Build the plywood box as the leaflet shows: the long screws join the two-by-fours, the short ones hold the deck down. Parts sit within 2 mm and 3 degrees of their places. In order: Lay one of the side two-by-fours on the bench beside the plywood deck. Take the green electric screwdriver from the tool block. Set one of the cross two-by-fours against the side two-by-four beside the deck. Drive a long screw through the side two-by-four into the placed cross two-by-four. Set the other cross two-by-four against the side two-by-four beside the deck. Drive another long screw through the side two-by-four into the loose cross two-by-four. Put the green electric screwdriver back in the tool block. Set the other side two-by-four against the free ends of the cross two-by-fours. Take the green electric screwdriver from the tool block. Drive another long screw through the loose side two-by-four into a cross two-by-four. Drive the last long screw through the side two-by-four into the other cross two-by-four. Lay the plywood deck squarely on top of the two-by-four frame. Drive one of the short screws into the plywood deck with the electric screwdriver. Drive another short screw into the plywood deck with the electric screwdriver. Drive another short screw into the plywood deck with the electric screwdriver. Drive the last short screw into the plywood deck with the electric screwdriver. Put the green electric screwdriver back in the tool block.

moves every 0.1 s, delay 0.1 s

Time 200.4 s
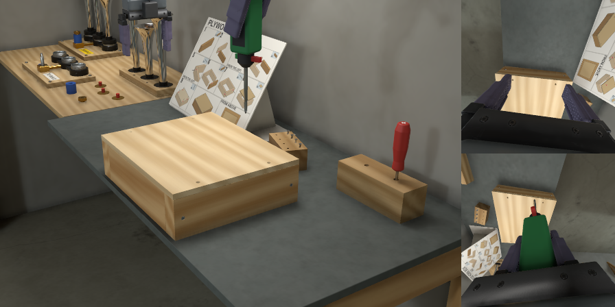C523 R498549504473594521438500421046e491472422 L444583608500600500588500547094e394485653

hold
R503502510500503500500 L503507492500498500500
R507507522500506500500 L505515482500496500500
R511511534500510500500 L509523471500493500500
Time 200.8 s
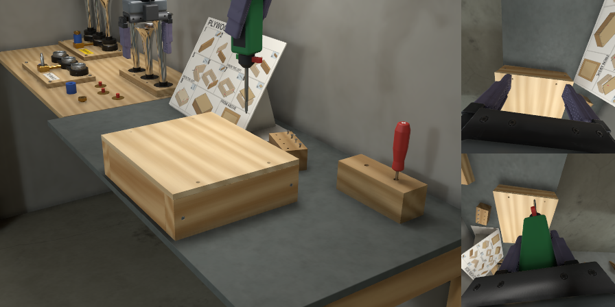C523 R499551509474594522435500424046e495472425 L445587604500600500587501549094e397488651

R514514543500513500500 L511529464500491500500
R516515548500514500500 L512533460500490500500
R516515550500514499500 L513533460500490499500
R516516550500515499500 L512533459500490499500
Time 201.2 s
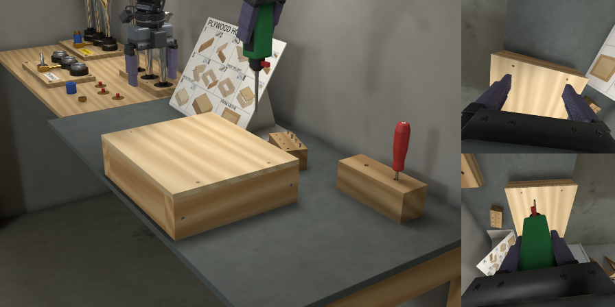C523 R506558529479594527421500439046e505473441 L450601587500600500579501562094e408500639

R516516550500515500500e518505543 L512533459500490500500e522526464
R516515550501515500500e515505544 L512534461500490500500e519524463
R517515551501515499500 L511533466500491499500
R516516550500515499500 L506530478500494499500
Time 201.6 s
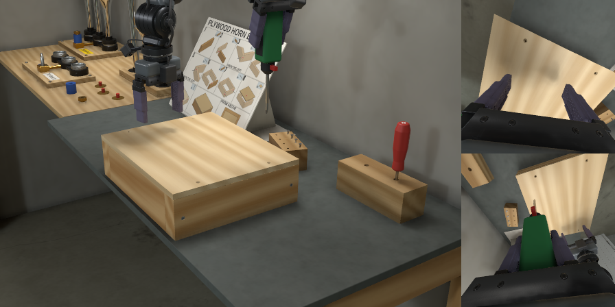C523 R513566551485594531409500459046e513476461 L454616570500600500568500573094e416512622

R517516550500515500500 L503525492
R517515551500515500500 L501517500
R517515550500514499500 L500509501
R517516551500515499500e497510550 L500506500
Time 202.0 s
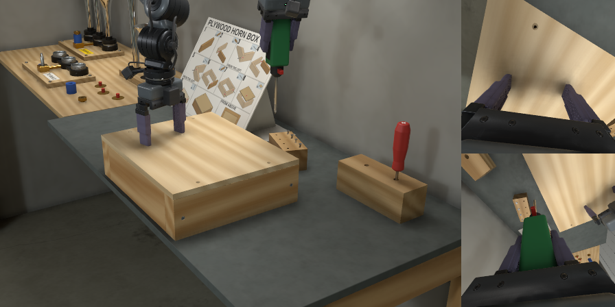C523 R520574573492594533402499479046e515483482 L455624567500600500567500574094e416516618

R517516550501515499500 L500507500
R517515550501515499500
R516515547500514500500
R515517542500513500500
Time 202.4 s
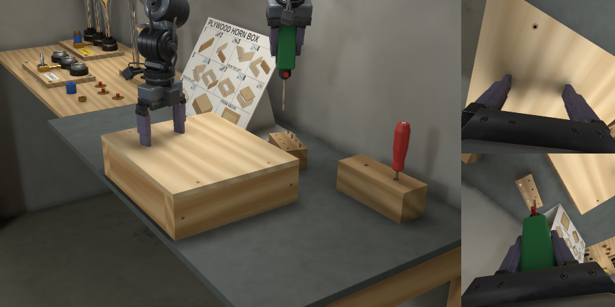C523 R527581595500594534400499501046e510489505 L455624567500600500567500574094e416517618

R512519533500511499500
R508518519500506499500
R504516507
R503510501500501500500
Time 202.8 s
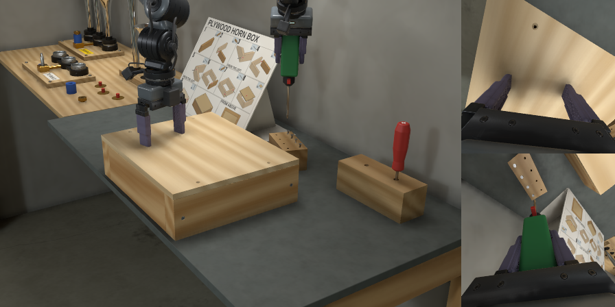C523 R531590605504594534401500512046e503495518 L455624567500600500567500574094e416517618

hold
hold
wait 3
R501498499
R502498498
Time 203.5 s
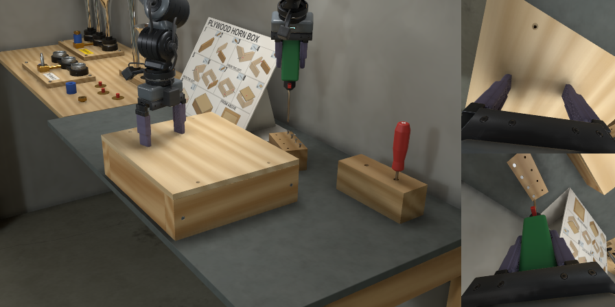C523 R531591605504594534401500512046e503495519 L455624567500600500567500574094e416517618

hold
hold
hold
R500506500
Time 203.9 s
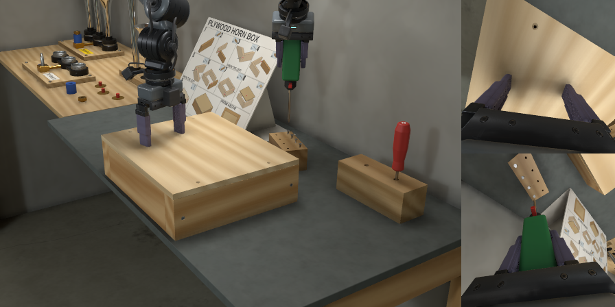C523 R531591605504594534401500512046e503495518 L455624567500600500567500574094e416517618

R500512500
R499512500
R501508499
R501506500
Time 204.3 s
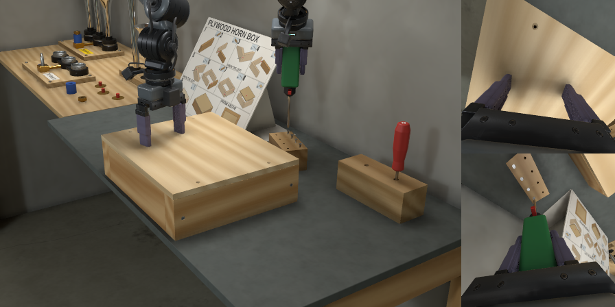C523 R531596605504594534401499512046e501498520 L455624567500600500567500574094e416517618

R501505500
R500504500
R500504499
hold
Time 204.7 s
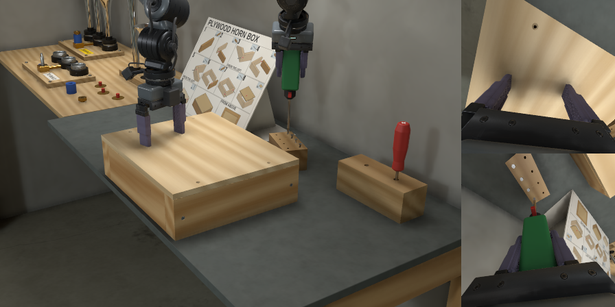C523 R531597605503594534401499512046e500499521 L455624567500600500567500574094e416517618

R500503498
R500501498
R500500498
R500497499
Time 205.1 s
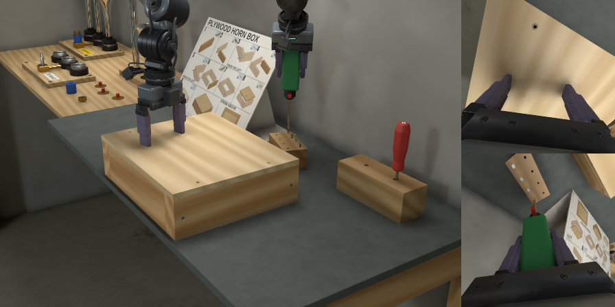C523 R531597605504594534401500512046e500499521 L455624567500600500567500574094e416517618

R500494500
R500491500
R500489500
R501487500e505490497
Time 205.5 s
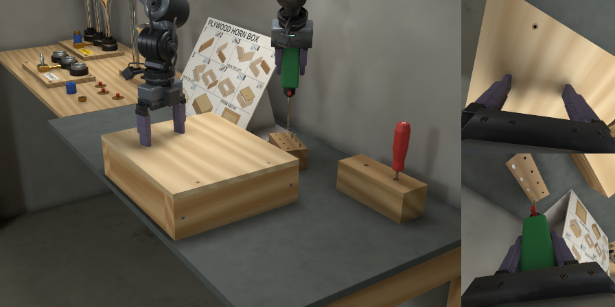C523 R531594605504594534401500512046e501497520 L455624567500600500567500574094e416517618

R501485500e505489497
R501484499e506490497
R500482499
R500484499
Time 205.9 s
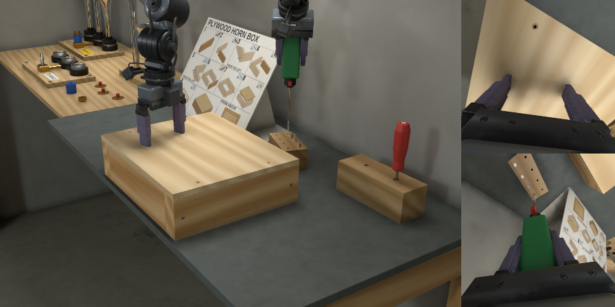C523 R531587605504594534401500512046e504493518 L455624567500600500567500574094e416517618

R500488500
R500493500
hold
hold
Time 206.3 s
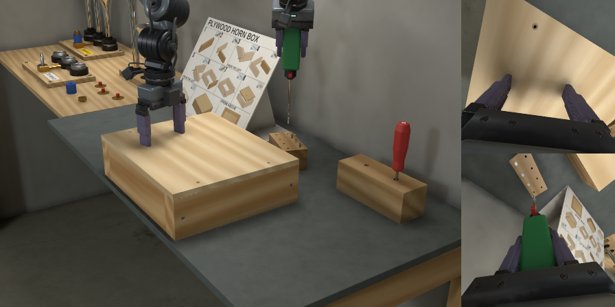C523 R531584605504594534401500512046e505491517 L455624567500600500567500574094e416517618

hold
hold
hold
R500500500
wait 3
R495494491500495500500
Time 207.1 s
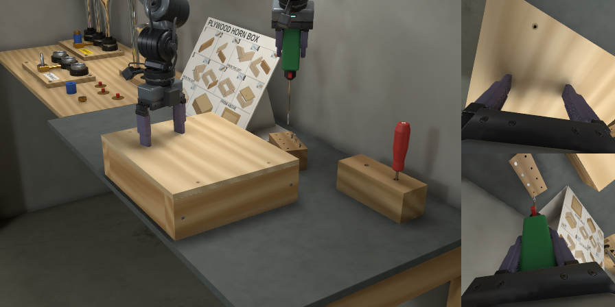C523 R531584605504594534401500512046e504491517 L455624567500600500567500574094e416517618

R489488482500490500500
R484483472500484500500
R479480465500479500500
R476481459500477500500e515482457
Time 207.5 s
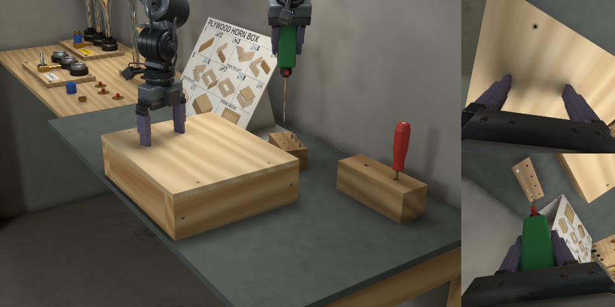C523 R525579596498594534400500493046e511486503 L455624567500600500567500574094e416517618

R473483456500476500500e512483458
R472486454499475500500e509485462
R472490454499475501500e505487463
R472494453500475501500e503490464
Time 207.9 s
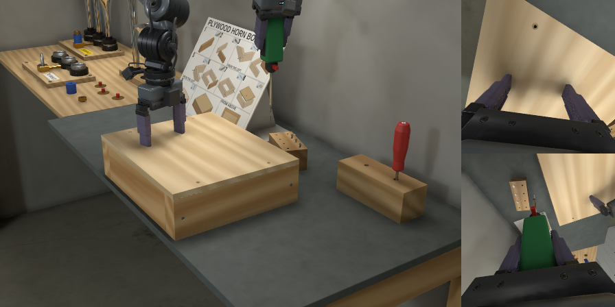C523 R513572577486594530409501458046e515480485 L455624567500600500567500574094e416517618

R473497452500475500500e501490465
R472501452499475500500
R472501453499476501500
R473502452500476501500
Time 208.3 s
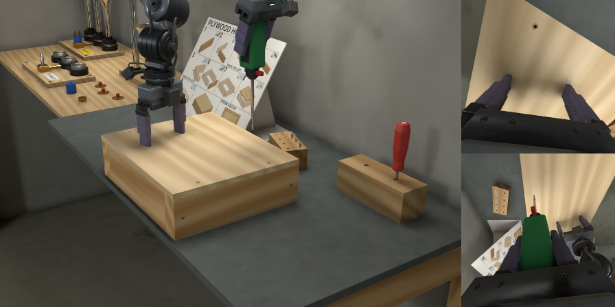C523 R500572557476594523431500427046e515477471 L455624567500600500567500574094e416517618

R473503452500476500500
R473501452500476500500e497494476
R473498452499476500500
R474495452499476500500
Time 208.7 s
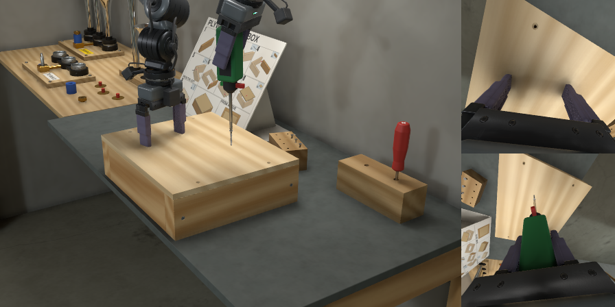C523 R488572536469594513462500407046e512475458 L455624567500600500567500574094e416517618

R474495453499476501500
R477498458500479501500
R481502465500483500500
R488509477499489500500
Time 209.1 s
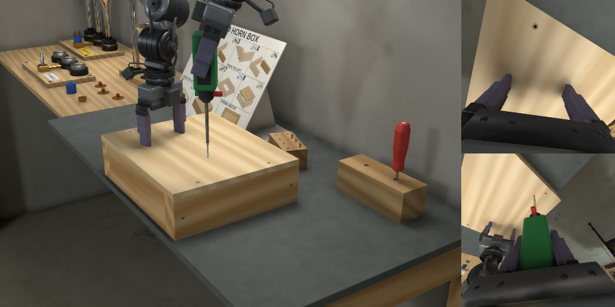C523 R477571517466594502495500400046e509475449 L455624567500600500567500574094e416517618

R495514490499495500500
R499510497
hold
R501499500
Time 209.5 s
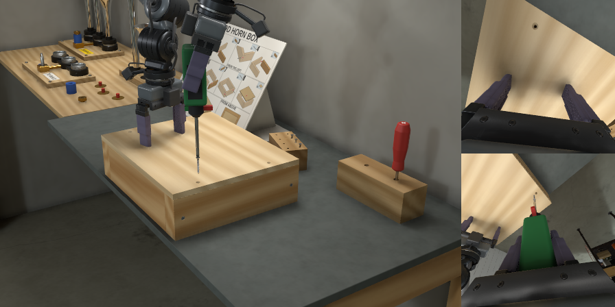C523 R474576512466594499503499400046e509476449 L455624567500600500567500574094e416517618

hold
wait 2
R499501496
R499504494
R499505495e499499497
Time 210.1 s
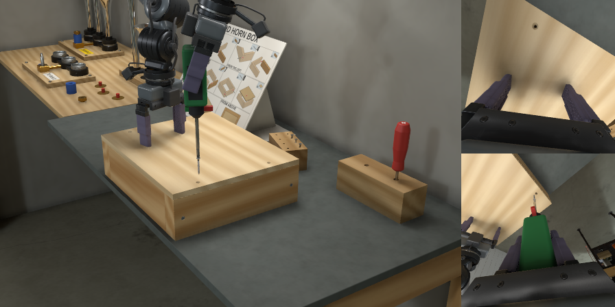C523 R474576512466594499503499400046e509477448 L455624567500600500567500574094e416517618

R500505498e501498502
R501505499
R501505500
R500505500
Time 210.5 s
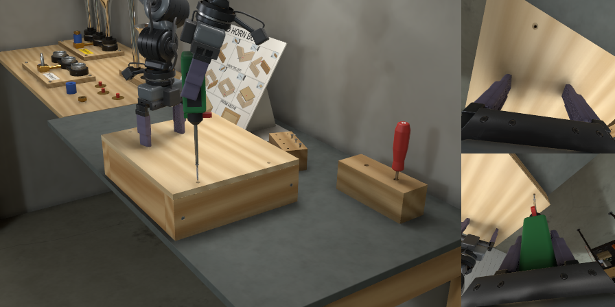C523 R474579511466594499503500400046e509477449 L455624567500600500567500574094e416517618

R500505499
R500505499
R501506499
R501505499
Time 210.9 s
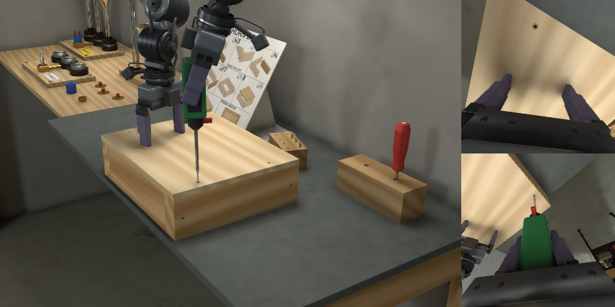C523 R474582511466594499503500400046e509478450 L455624567500600500567500574094e416517618

R500503499
R500502499
R500503499
R500504499
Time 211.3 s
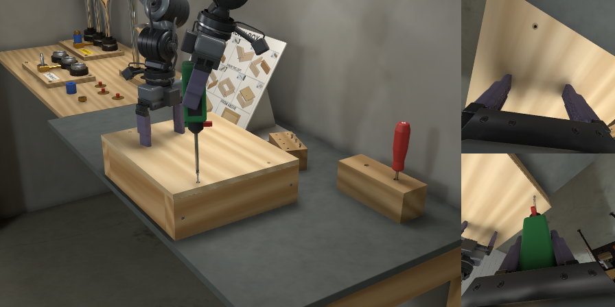C523 R474583511466594499503500400046e509479450 L455624567500600500567500574094e416517618

hold
hold
R499505499
hold
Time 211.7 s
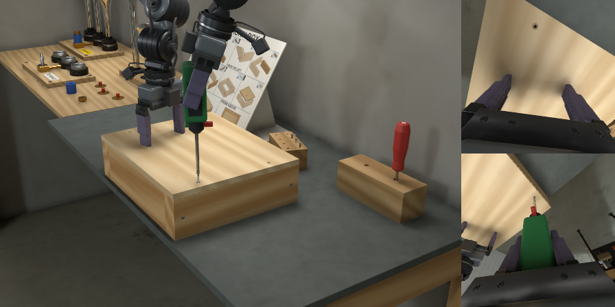C523 R474583511467594498503499400046e509479451 L455624567500600500567500574094e416517618

hold
hold
hold
hold
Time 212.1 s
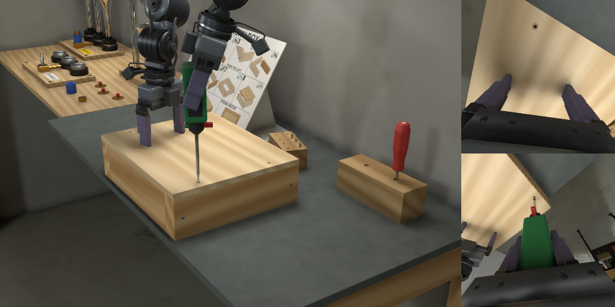C523 R474583511467594498503499400046e509479451 L455624567500600500567500574094e416517618

R499504499
hold
hold
R499504500
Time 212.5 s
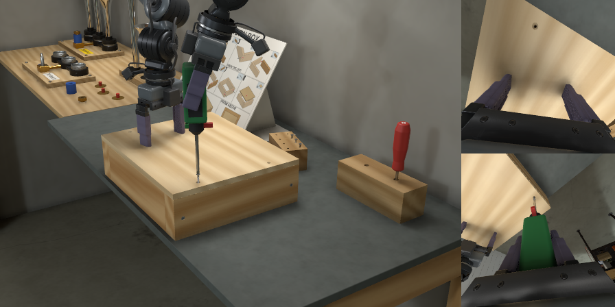C523 R474584511467594498503499400046e509479451 L455624567500600500567500574094e416517618

hold
R499505499
hold
hold
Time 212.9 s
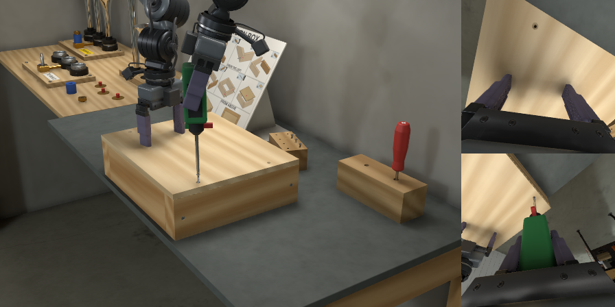C523 R474584511467594498503499400046e509479451 L455624567500600500567500574094e416517618

hold
hold
hold
hold
